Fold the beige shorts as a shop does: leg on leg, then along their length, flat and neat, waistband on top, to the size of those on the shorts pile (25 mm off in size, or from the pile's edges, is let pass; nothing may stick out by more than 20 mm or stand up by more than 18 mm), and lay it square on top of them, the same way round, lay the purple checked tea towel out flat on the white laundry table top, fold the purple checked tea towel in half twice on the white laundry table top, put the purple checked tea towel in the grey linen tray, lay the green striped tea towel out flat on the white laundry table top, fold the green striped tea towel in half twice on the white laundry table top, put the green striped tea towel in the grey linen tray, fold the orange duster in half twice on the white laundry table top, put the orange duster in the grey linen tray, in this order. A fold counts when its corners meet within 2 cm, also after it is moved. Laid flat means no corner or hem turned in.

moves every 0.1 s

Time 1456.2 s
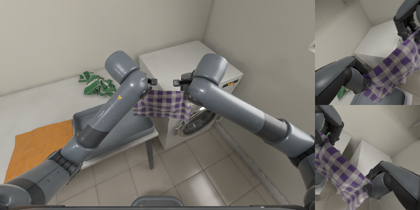C552 R530608349500600495493505600000t517542622i524558625m506557625r487552621e604591276 L484607352499600496486496401000t516456621i524443625m506443625r487450621e430611280 E500552

B500500570
B500500567
B500500562
B500500557
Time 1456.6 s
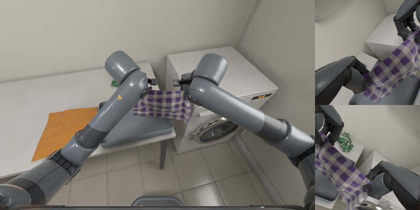C552 R530608349500600495493505600000t517542622i524558625m506557625r487552621e602591279 L484607352499600496486496401000t516456621i524443625m506443625r487450621e428611279 E500552

R501500499 B500500552
L501499500 B500500547
B500500541
L501500500 B500500535
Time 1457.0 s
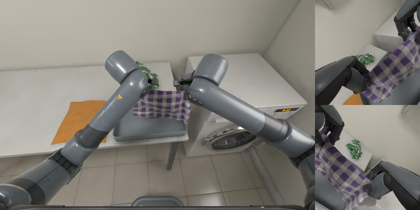C552 R530609349500600495493505600000t517542622i524558625m506557625r487552621e602591278 L484607352499600496486496401000t515456621i524443625m506443625r487450621e428611279 E500552

B500500529
B500500523
B500500517
R502499499 L502499500 B500500511
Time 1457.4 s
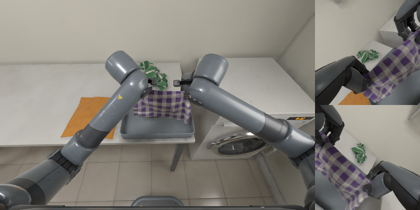C552 R530608349500600495493505600000t517542622i524558625m506557625r487552621e603591278 L484607352499600496486496401000t515456621i524443625m506443625r487450621e428611279 E500552

hold
R501500500
L500500499
hold
hold
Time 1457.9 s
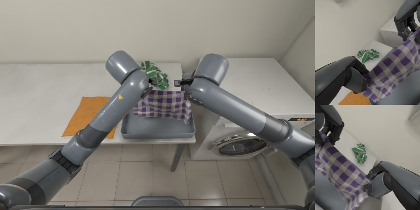C552 R530608349500600495493505600000t517542622i524558625m506557625r487552621e603591278 L485607352499600496486496401000t515456621i524443625m506443625r487450621e428611279 E500552

hold
hold
hold
hold
R498503500 L497503499
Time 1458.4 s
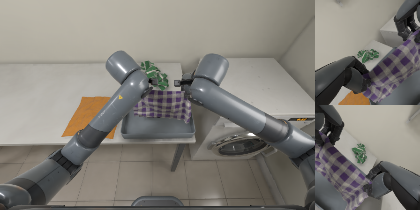C552 R530608349500600495493505600000t517542622i524558625m506557625r487552621e603591278 L484607352499600496486496401000t515456621i524443625m506443625r487450621e428611279 E500552

R495506499500499500500 L494507498500499500500
R492510499 L491510498
R491513499500499500500 L489513497500499500500
R491515498500498500500 L489515495500498500500
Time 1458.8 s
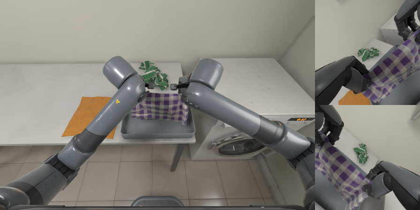C552 R527613349500600495491505599000t517542622i524558625m506557625r487552621e601592278 L481612351499600496487496401000t515456621i524443625m506443625r487450621e425612275 E500552

R493515498501498500500 L492515495500498500500
R496515498 L495515495500498500500
R498515496500499500500 L497515494
R500515494 L499515493
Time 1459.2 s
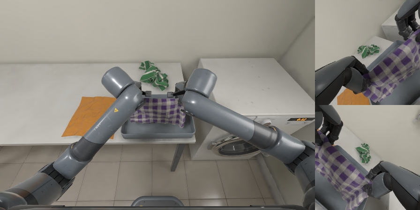C552 R525619348500600496489504599000t517542622i524558625m506557625r487552621e601595276 L478619349500600496490496401000t515456621i524443625m506443625r487450621e423615269 E500552

R500515492 L500515492
R500516491 L500515490
R500515491 L500515491
R500516493 L500517494
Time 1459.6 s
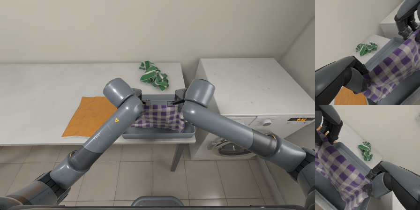C552 R525626344500600496489504599000t517542622i524558625m506557625r487552621e602597272 L478625345500600496490496401000t515456621i524443625m506443625r487450621e421617263 E500552

R500517497 L500518498
R501516502 L499515502
R500513506 L499513505
R500511511 L500511511
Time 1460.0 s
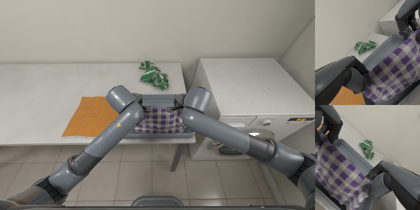C552 R525633345500600495489505599000t517542622i524558625m506557625r487552621e601599270 L478632346500600496490496401000t515456621i524443625m506443625r487450621e420617260 E500552

R500508516 L500508516
R500508518 L500508517
R500508516 L499508516
R500507513e497498507 L499507514
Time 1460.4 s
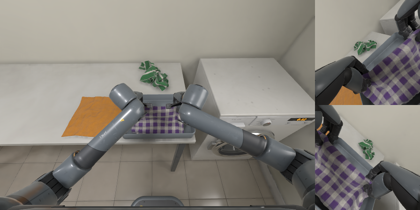C552 R525637351501600495489505599000t517542622i524558625m506557625r487552621e599599273 L478636353500600496490496401000t515456621i524443625m506443625r487450621e422616264 E500552

R500505511 L500506511
R500505509 L500505508
R500504506 L500504506
R500501503
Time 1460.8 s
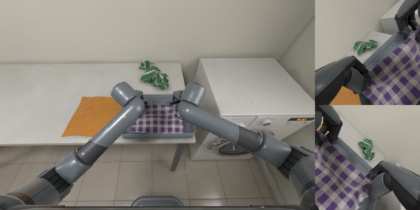C552 R525639356500600495489505599000t517542622i524558625m506557625r487552621e597599275 L478638357500600496490496401000t515456621i524443625m506443625r487450621e423616266 E500552

hold
hold
hold
hold
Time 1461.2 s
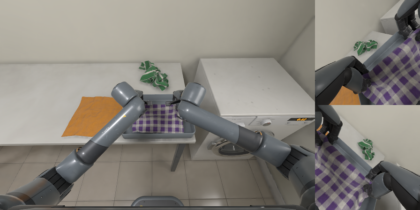C552 R525639356500600496489504599000t517542622i524558625m506557625r487552621e597599275 L478638357500600496490496401000t515456621i524443625m506443625r487450621e423616266 E500552

R500503503 L500502503
R500506506 L499505506
R500509509 L499509510
R500512511 L500512512
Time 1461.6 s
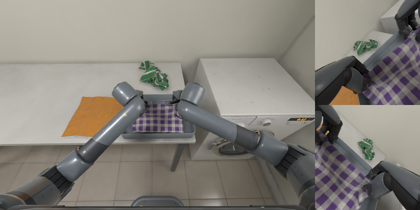C552 R525642358501600495489505599000t517542622i524558625m506557625r487552621e596599276 L478641360500600496490496401000t515456621i524443625m506443625r487450621e423616267 E500552

R500513512 L500513512
R499513513 L500513512500499500500
R500513512501500500500 L499513512
R500513511 L499513512500500500500
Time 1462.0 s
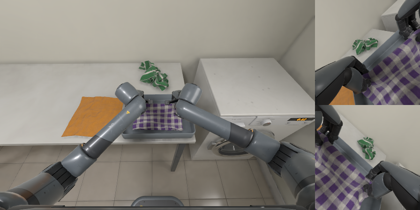C552 R525647363500600495489505599000t517542622i524558625m506557625r487552621e593600278 L478646364500600496491496401000t515456621i524443625m506443625r487450621e425615270 E500552

R500513511 L500513511
R500514511 L500513511
R500514511 L500514511
R500514511 L499515510
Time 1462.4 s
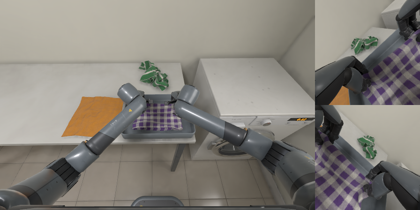C552 R525654369501600496489504599000t517542622i524558625m506557625r487552621e590601280 L478653370500600496490496401000t515456621i524443625m506443625r487450621e427614272 E500552

R500514511 L499515510
R500514511 L500514511
R500515511 L500514511
R500514510 L500514510
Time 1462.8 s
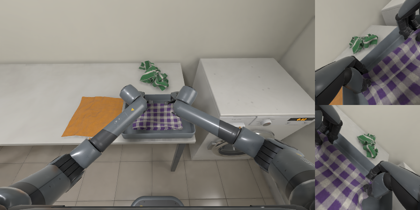C552 R525661374501600496489504599000t517542622i524558625m506557625r487552621e586602282 L478659375500600495491495401000t515456621i524443625m506443625r487450621e429613275 E500552

R500512509 L499512509
R500511508 L499510508
R500508506 L500508506
R500506504 L500506504
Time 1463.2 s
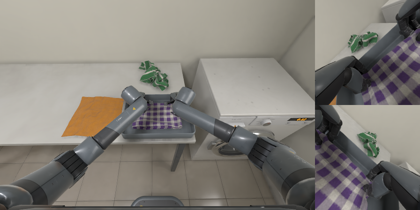C552 R525665377501600496489504599000t517542622i524558625m506557625r487552621e582602284 L478664379500600495491495401000t515456621i524443625m506443625r487450621e432612278 E500552

hold
hold
hold
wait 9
R501501500t503519491i499485494m500492496 L500500501i499516493
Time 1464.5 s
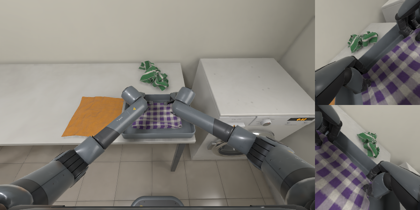C552 R524666378500600496489504599000t517542622i524558625m506557625r487552621e582602284 L478665379500600496491496401000t515456621i524443625m506443625r487450621e432612278 E500552

R501500501t502515494i499487495m500493497 L500498501t503486495i499511496m500507497r500498500
R501500502t501510496i499490497m500495498r500501500 L500498502t502500500i500503499m500501499r499493500
R500500503t500499500i500497499m500499499r500505500e501496504 L500499504t501508502i500499500m500499499
R500500503t500490502i500504500m500505500r499510500e500496504 L500500504t501514502i501494500m500494499r499490500
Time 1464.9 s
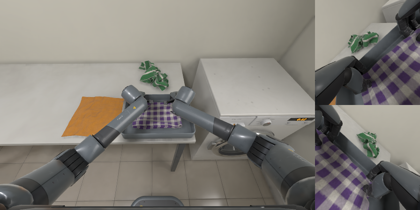C552 R525665379501600496489504599000t517541622i524558625m506557625r487555621e582601285 L478664380500600496491496401001t516461623i524443625m506442624r487444621e432612279 E500552

R501499503t500492502i500502500m500502500r499507500 L500499503t501510502i500497500m500498500r500496500
R500495501t500486502i501508500m500508500r499508500 L500495501t501510501i501493500m500494500r499493500
R499490500t500493501i500503500m500502500r500503500 L500490500t500502500i500498500m500499500r500497500
R499484499t500492500i501507500m500507500r499507500 L500484500t500506500i501493500m500493500r499492500
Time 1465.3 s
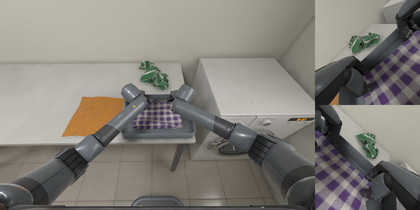C552 R525663379501600496489504599017t517529624i525563625m506563625r486563621e582601286 L478662380500600496491496401017t517471624i525437625m506437624r486437621e432612279 E500552

R500480498t500500499i500501500m500501500r500502500 L500478499t500500499i500499500m500498500r500498500e493497503
R500476497t500496500i501505500m500506500r499506500 L500475497t500505500i501494500m500494500r499494500
R500474496t500499500i500501500m500502500r500502500 L500475495t500501500i500499500m500499500r500499500
R501477497t500495500i500505500m500505500r500505500 L499479494500501500500t500505500i500495500m500495500r500495500
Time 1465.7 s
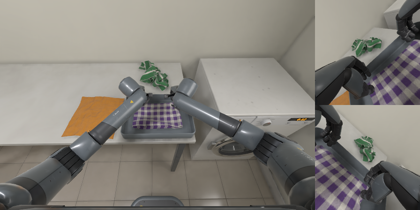C552 R524653378500600496489504599025t517526624i525567625m506568625r486568621e586599286 L478652379500600496491496401025t517474624i525432625m506432624r486432621e429611279 E500552

R503481499t500498500i500502500m500502500r500502500 L498485493500502500500t500502500i500498500m500498500r500498500
R504483500t500496500i500504500m500504500r500504500 L494489491501503500500t500504500i500496500m500496500r500496500
R506484500t500498500i500502500m500502500r500501500 L489490489501503500500t500502500i500498500m500499500r500499500
R509485501t500496500i500503500m500503500r500503500 L485491486501503500500t500504500i500497500m500497500r500497500
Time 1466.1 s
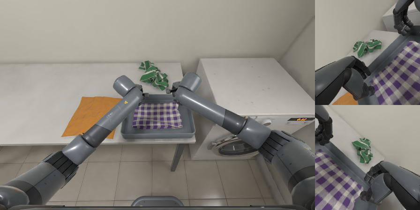C552 R527645378501600496489504599032t517523624i526571625m506571625r485571621e588596286 L474645375500600498486498401032t517477624i526429625m506429625r485429621e425611276 E500552

R512486501t500498500 L482492484501503500500t500502500
R514489501t500497500i500503500m500503500r500503500 L480494482t500503500i500497500m500497500r500497500
R516491501 L477495480500502500500
R516493502t500497500i500503500m500502500r500502500 L477496481501503500500t500503500i500498500m500498500r500498500
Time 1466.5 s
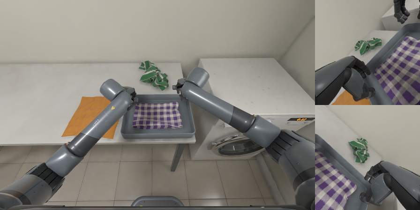C552 R533640379501600496489504599038t517520624i526574625m506574625r485574621e592594285 L465643367499600499482499402038t517480624i526426625m506426625r485426621e417613268 E500552

R514495502m500502500r500502500e509493499 L478497483501503500500m500498500r500498500
R511497502 L483499486t500502500i500499500
R508499502 L488500490500501500500i500499500
R505500501 L495500495
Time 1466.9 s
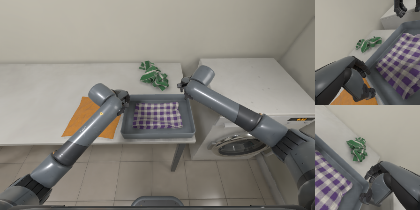C552 R538639379501600496489504599041t517518624i526576625m506576625r485576621e595592284 L458642361500600500480500402041t517482624i526425625m506424625r485424621e410613261 E500552

hold
hold
hold
L499500500
hold
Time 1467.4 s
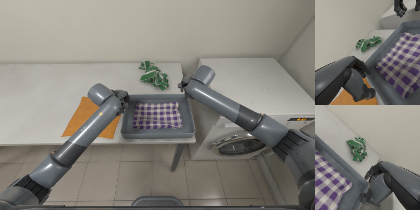C552 R538639379501600496489504599041t517518624i526576625m506576625r485576621e596592284 L458642361500600500480500402041t517482624i526424625m506424625r485424621e410612260 E500552

R499500500 L498500500
hold
hold
hold
L505501497500498500500
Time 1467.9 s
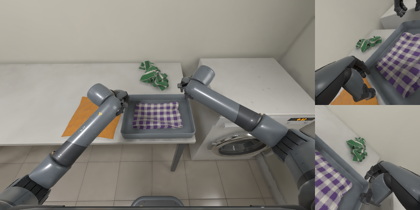C552 R538639379501600496489504599041t517518624i526576625m506576625r485576621e595592284 L457642361500600500480500402041t517482624i526424625m506424625r485424621e410612260 E500552

L510501494500496500500t500499500i500501500m500501500r500501500
L515502492501493500500
L518505491502491500500m500501500
L517507490501491500500i500501500r500501500
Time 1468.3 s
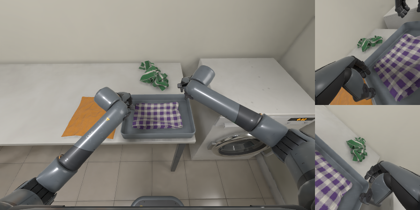C552 R538639379501600496489504599041t517518624i526576625m506576625r485576621e595592284 L463644358500600501490501401040t517481624i526425625m506425625r485425621e414615258 E500552

L515509490501491499500t500499500
L511511492501493500500m500501500
L507513493501495500500
L505514494
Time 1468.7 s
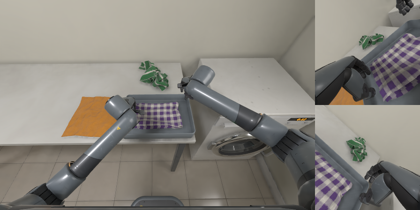C552 R538639379501600496489504599041t517518624i526576625m506576625r485576621e595592284 L468648355500600503501503400038t517481624i526426625m506426625r485426621e419618255 E500552

L504514495
L502512497
L501509498
hold
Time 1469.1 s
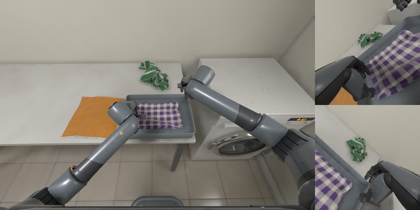C552 R538639379501600496489504599041t517518624i526576625m506576625r485576621e595592284 L469654353500600503501503400038t517481624i526426625m506426624r485426621e420619252 E500552

hold
hold
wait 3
L501499500
hold
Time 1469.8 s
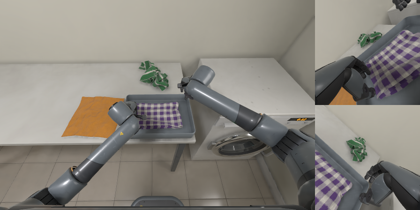C552 R538639379501600496489504599041t517518624i526576625m506576625r485576621e595592284 L470654353500600503501503400038t517481624i526426625m506426624r485426621e420619252 E500552

hold
hold
L499502500
L498505501e496498502
L497508502e496498501
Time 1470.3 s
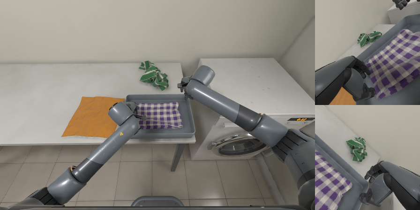C552 R538639379501600496489504599041t517518624i526576625m506576625r485576621e595592284 L469655353500600503501503400038t517481624i526426625m506426624r485426621e419619253 E500552

L496509502
L497510501
L498510501
L499511500
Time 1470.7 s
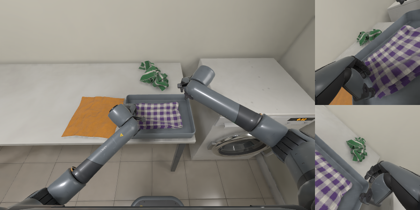C552 R538639379501600496489504599041t517518624i526576625m506576625r485576621e595592284 L468660354500600503501503400038t517481624i526426625m506426624r485426621e419619252 E500552

L500511500
L500510500
L500508500
L500506500
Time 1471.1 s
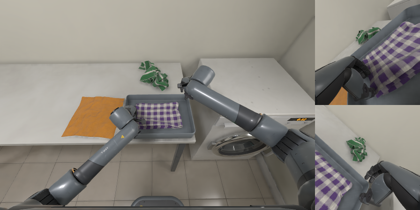C552 R538639379501600496489504599041t517518624i526576625m506576625r485576621e595592284 L468664354500600503501503400038t517481624i526426625m506426624r485426621e420619252 E500552

L500504499
L500502499
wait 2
L500500500
L500501500
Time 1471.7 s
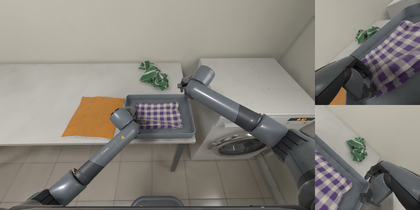C552 R538639379501600496489504599041t517518624i526576625m506576625r485576621e595592284 L468664354500600503501503400038t517481624i526426625m506426624r485426621e420619251 E500552

L500502500
L500502500
L500502500
L500502500
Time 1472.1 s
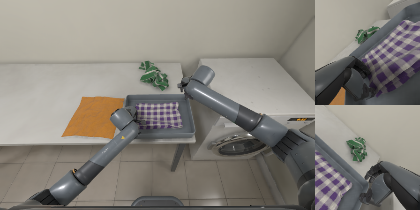C552 R538639379501600496489504599041t517518624i526576625m506576625r485576621e595592284 L468665354500600503501503400038t517481624i526426625m506426624r485426621e420619252 E500552

hold
L500502500499500501500
L500503500
hold
L500502499
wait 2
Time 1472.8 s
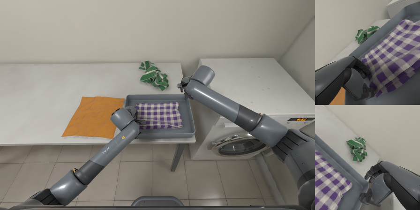C552 R538639379501600496489504599041t517518624i526576625m506576625r485576621e595592284 L468665354500600503501503400038t517480624i526426625m506426624r485426621e420619252 E500552

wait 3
L500500500500500500500
R500500500 L500500499501500500500
L500501499501499500500
L501501499501499500500
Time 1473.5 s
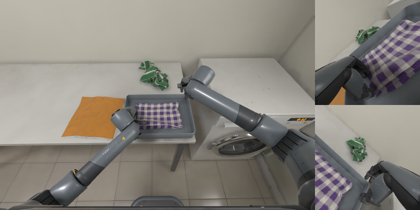C552 R538639379501600496489504599041t517518624i526576625m506576625r485576621e595592284 L468665354500600504502504400038t517480624i526426625m506426624r485426621e420619251 E500552

hold
L501502500501500500500i500501500
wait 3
L500503500t501500500
hold
Li500500499
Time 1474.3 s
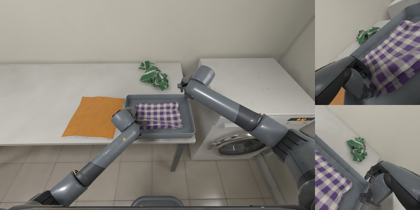C552 R538639379501600496489504599041t517518624i526576625m506576625r485576621e595592285 L469665354500600505502505400037t516480623i526427624m506426624r485426621e421620251 E500552

L500502500t502501500
hold
L500503500i500499500
hold
Li500500501
Lt502500501
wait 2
Lt501501501
hold
L500503500i500499500
Lt501501500
hold
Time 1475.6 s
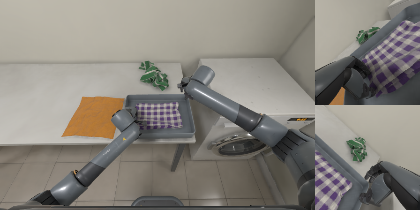C552 R538639379501600496489504599041t517518624i526576625m506576625r485576621e595592285 L469665354500600505502505400038t517480624i526426625m506426624r485426621e421620251 E500552

hold
L500502500
Lt501501500
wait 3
Li500501500
L500503500499499500500t501501500
hold
hold
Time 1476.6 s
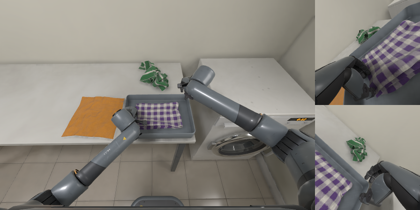C552 R538639379501600496489504599041t517518624i526576625m506576625r485576621e595592284 L469665354500600504503504400038t517481624i526426625m506426624r485426621e421620251 E500552

hold
Lt500498500i500502500r500505500
Lt500493499i500504499m500502499r501507500
L500502501t501488498i499507499m500503499
L500502502t501482496i499510498m500505499
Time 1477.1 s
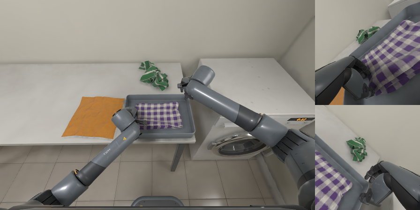C552 R538639379501600496489504599041t517518624i526576625m506576625r485576621e595592285 L469665354500600504503504400031t517476623i526430624m506428624r485431621e421620251 E500552

L499502502t501485496i499509498m500505499r500502500
L499502502t501489497i499507498m500505499r500503500
Lt501494499i500505499m500505500r500504500
L500501501
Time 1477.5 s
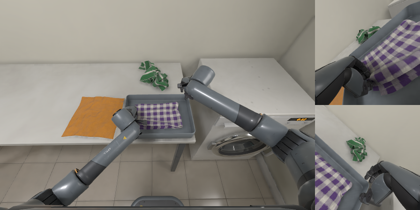C552 R538639379501600496489504599041t517518624i526576625m506576625r485576621e595592284 L469666355500600504503504400009t518461619i525438622m506434623r486435621e421620252 E500552

L500501502t500496500i500504500m500503500r500503500
L500502502m500503500r500503500
L500502502t500496500i500504500m500503500r500503500
L500502502m500503500r500503500
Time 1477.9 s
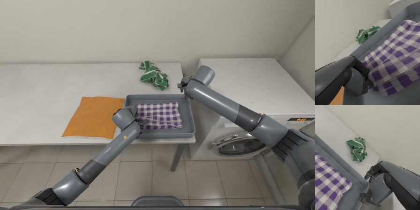C552 R538639379501600496489504599041t517518624i526576625m506576625r485576621e595592284 L469666356500600504503504400003t518459620i525441622m506437623r486438621e421620253 E500552

L500502502t501495499i500504500m500503500r500503500
L500502502t501496499m500503500r500503500
L500502502t501494498i500504499r500503500
L500502502t501494498i500504499m500502499r500503500
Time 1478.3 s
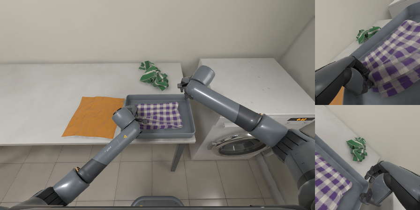C552 R538639379501600496489504599041t517518624i526576625m506576625r485576621e595592285 L469666357500600504503504400001t517460621i524443623m506441623r486442621e422620253 E500552

L500502502t501491497i500506498m500503499
L500502502
L500502502
L500502502t502490496r500501500
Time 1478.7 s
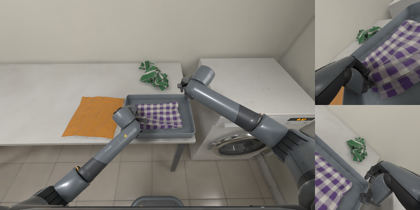C552 R538639379501600496489504599041t517518624i526576625m506576625r485576621e595592285 L469666357500600504503504400000t517459621i524443623m506444622r487444621e422620254 E500552

L500502502i499506498
L500502502m500501500
hold
Li499507498
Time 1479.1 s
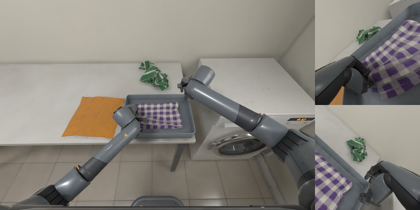C552 R538639379501600496489504599041t517518624i526576625m506576625r485576621e595592285 L469666358500600504503504400000t517459621i524443623m506445622r487445621e422620254 E500552

Lr500501500
hold
Lt502490497
hold
Lm500501500
Li499508498r500501500
Lt502490496
L500500500t502489496m500501500
L500499500i499509497r500501500
